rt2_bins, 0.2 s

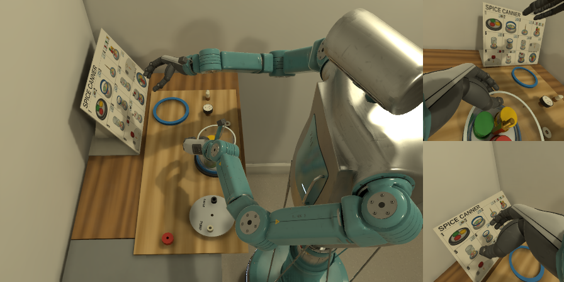R 584 -373 275, 73 35 -59, 43 -90 1, 58, tips 15 11 125, 23 83 126, 6 83 125. L 432 -239 122, -11 -75 -65, -98 -1 19, 18, tips 15 -30 125, 21 -63 125, 4 -63 126. Base. Camera 385 593 1180, 0 -62 -79, -100 1 -1

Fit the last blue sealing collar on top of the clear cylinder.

0 125 118 107 112 145 140 44 128 124 128 128 132 128 128 132 128 128 131 144 128 128 130 206 128 128 128 128 128 128 128 128 128 128 128 128
